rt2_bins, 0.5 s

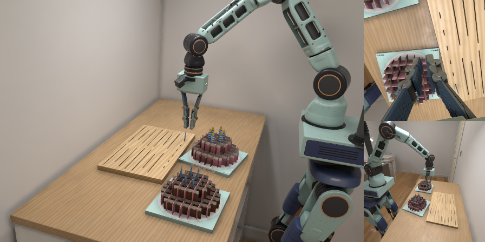R 488 126 184, 0 -1 -100, 100 -6 0, 10. Base. Camera 212 1281 669, 24 -90 -37, -96 -28 6

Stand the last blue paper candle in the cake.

0 157 43 126 128 128 130 237 128 128 128
